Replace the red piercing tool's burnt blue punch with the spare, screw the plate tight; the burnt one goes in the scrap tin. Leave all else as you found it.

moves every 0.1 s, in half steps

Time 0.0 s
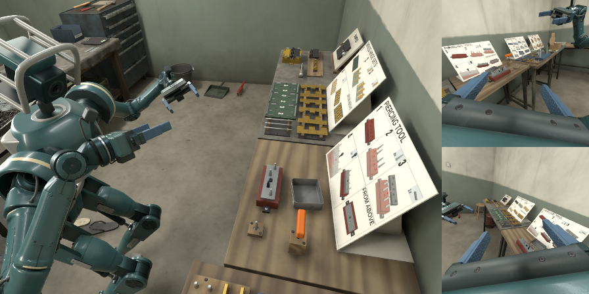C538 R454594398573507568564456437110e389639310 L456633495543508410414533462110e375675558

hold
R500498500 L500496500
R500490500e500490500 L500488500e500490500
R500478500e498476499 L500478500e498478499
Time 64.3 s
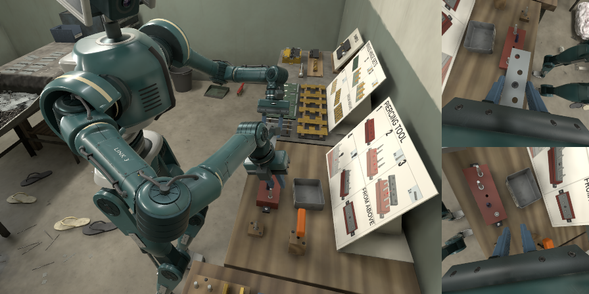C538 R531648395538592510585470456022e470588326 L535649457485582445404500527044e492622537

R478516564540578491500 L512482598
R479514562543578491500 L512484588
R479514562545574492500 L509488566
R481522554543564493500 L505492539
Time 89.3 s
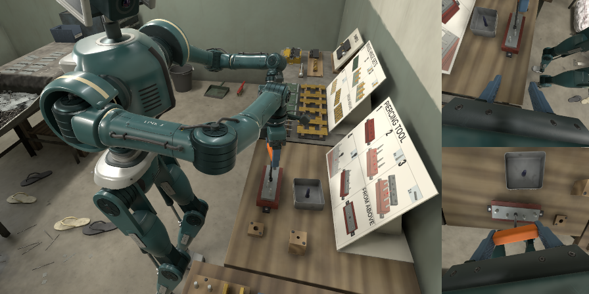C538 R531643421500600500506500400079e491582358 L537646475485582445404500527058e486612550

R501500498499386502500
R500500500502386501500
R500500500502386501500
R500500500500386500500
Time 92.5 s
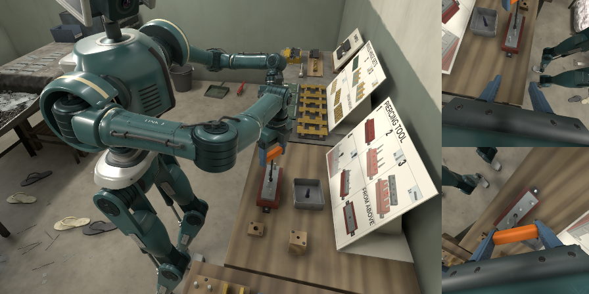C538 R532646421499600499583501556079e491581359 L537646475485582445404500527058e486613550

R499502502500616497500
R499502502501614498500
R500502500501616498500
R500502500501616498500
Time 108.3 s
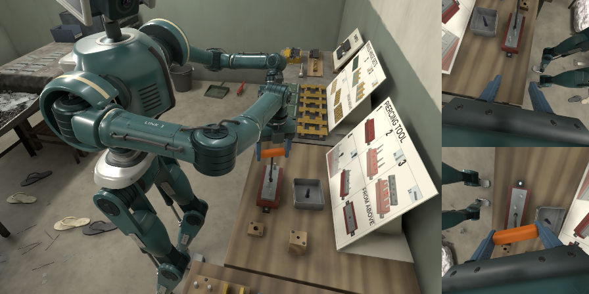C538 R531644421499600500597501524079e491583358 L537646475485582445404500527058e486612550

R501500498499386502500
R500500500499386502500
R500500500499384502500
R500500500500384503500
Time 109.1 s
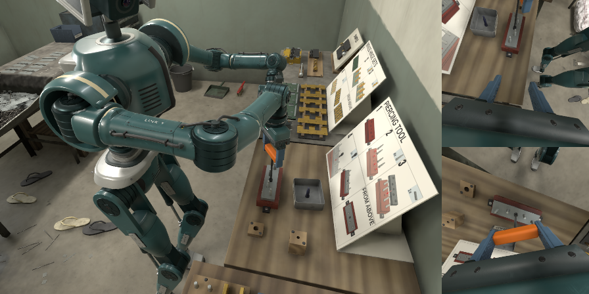C538 R531644421500600499463501593079e491581358 L537646475485582445404500527058e486612550

R500500500500432503500
R500506500500462500500
R500510500
R500512500500498500500
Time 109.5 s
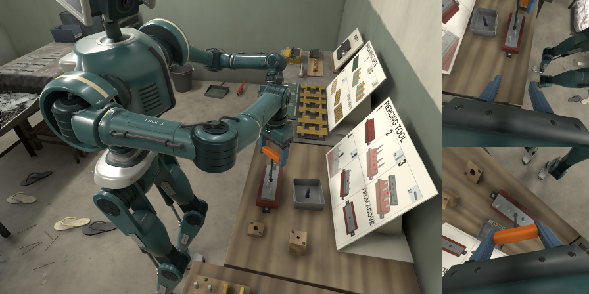C538 R531645421500600499442501581079e491581359 L537646475485582445404500527058e486612550

R500510500
R500506500
R500502500
hold
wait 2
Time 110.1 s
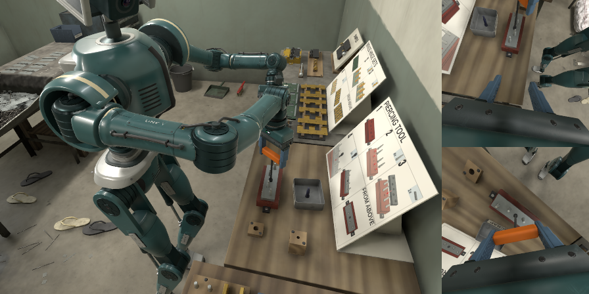C538 R531646421500600499441501581079e491582359 L537646475485582445404500527058e486612550

R500502500500524500500
R499502502500554500500
R499502502500580500500
R500502500501598498500
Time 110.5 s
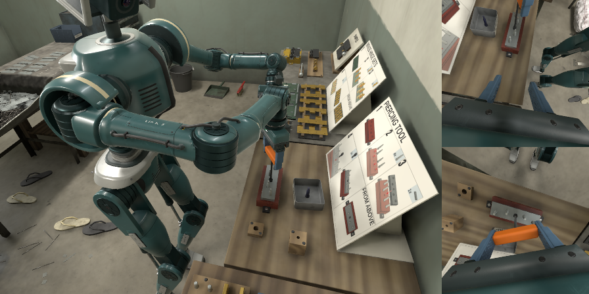C538 R531646421500600499484501599079e491582359 L537646475485582445404500527058e486612550

R500502500501606498500
R500502500501606498500
R500502500500608500500
R500502500500608500500
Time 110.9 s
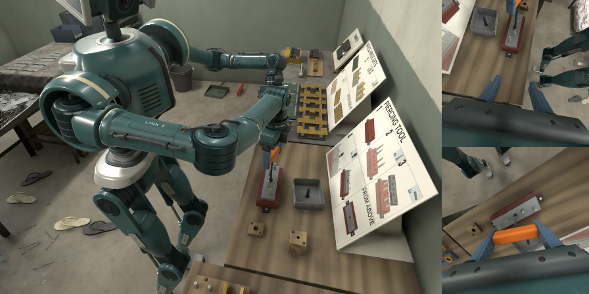C538 R532646421499600499561501579079e491583359 L537646475485582445404500527058e486612550

R500502500501608498500
R500502500501606498500
R500502500501606498500
R499500502500608500500
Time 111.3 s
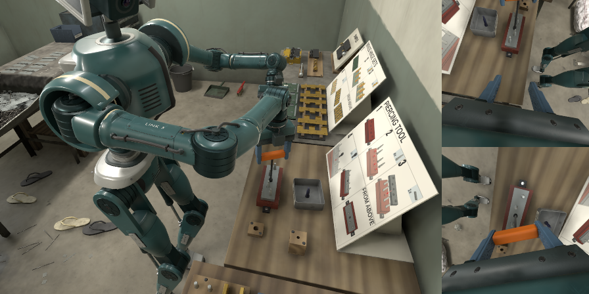C538 R531646421499600500600501510079e491584358 L537646475485582445404500527058e486612550

R499500502498608499500
R499500502498608499500
R500502500501606498500
R500502500501608498500
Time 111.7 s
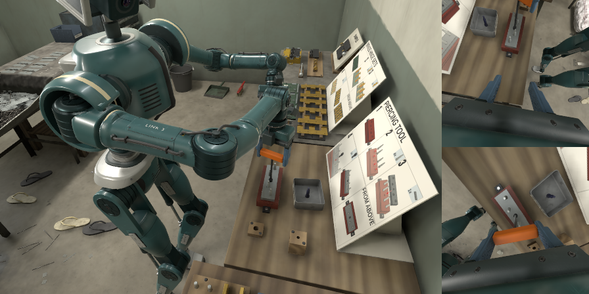C538 R531646421500600500575500434079e490586358 L537646475485582445404500527058e486612550

R500502500501608498500
R500502500501608498500
R500502500501608498500
R500502500500608500500
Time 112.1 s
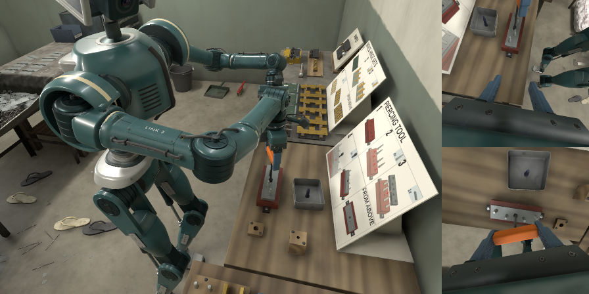C538 R531647421500600500512500401079e490587358 L537646475485582445404500527058e486612550

R500502500500606500500
R499502502500604500500
R499500502500596500500
R500500500500582500500
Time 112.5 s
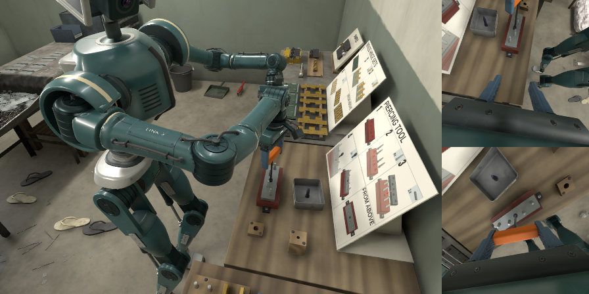C538 R531647421500600500434500425079e490589358 L537646475485582445404500527058e486612550

R500500500500570500500
R500500500500564500500
R499500502498558499500
R500500503498556499500
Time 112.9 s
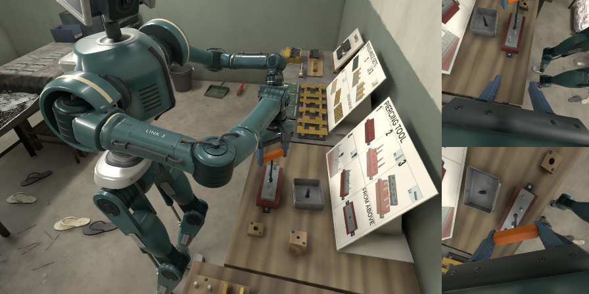C538 R531647421500600500408500461079e490591358 L537646475485582445404500527058e486612550

R500500503500550500500
R500500503500546500500
R500502503498542499500
R500502503498534499500
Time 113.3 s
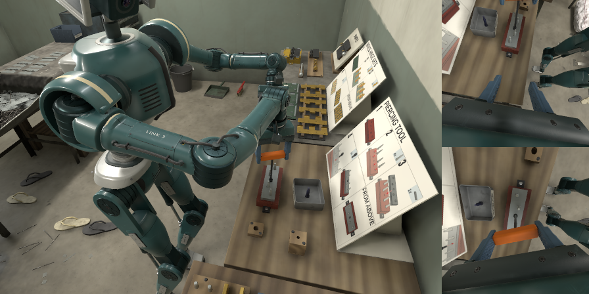C538 R531647421500600499401500489079e489591358 L537646475485582445404500527058e486612550

R500502503500522500500
hold
hold
R499498502500494500500
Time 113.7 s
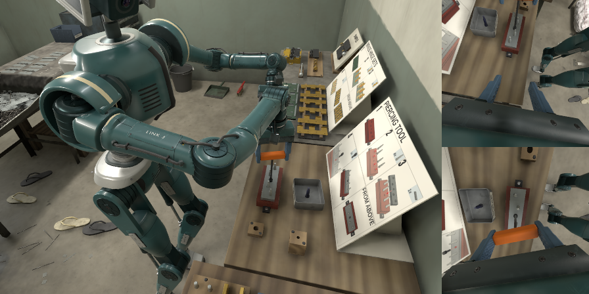C538 R531647421500600499400500493079e489592359 L537646475485582445404500527058e486612550

R499494502500482500500
R499482502500482500500
R500464500500486500500
R503450487500478500500
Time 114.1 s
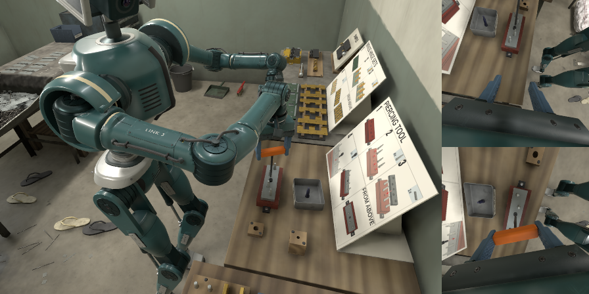C538 R531641421500600499402500480079e490589358 L537646475485582445404500527058e486612550

R506444469500464500500
R510462442502454501500
R515484416502450501500
R518498400500448500500
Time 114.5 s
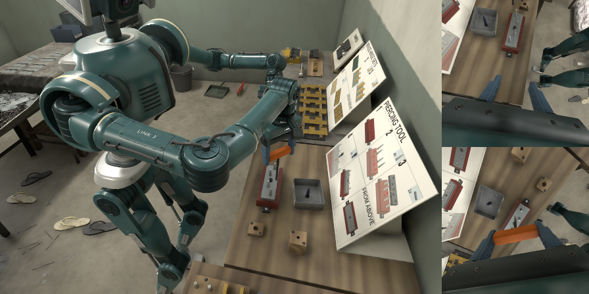C538 R534634406500600500415501447079e487585349 L537646475485582445404500527058e486612550

R517502397499448502500
R517502397499448502500
R519502398500448500500
R519502398500446500500
